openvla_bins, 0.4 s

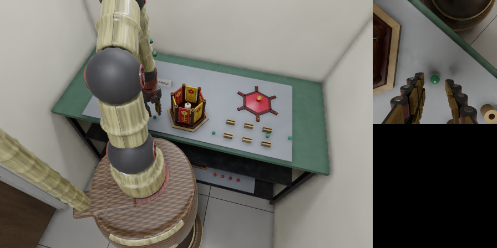R -166 -62 1184, -2 54 84, -88 40 -27, 32. Base. Camera 1039, 2 -54 -84

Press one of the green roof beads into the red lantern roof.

128 127 129 128 128 128 62 128 128 128
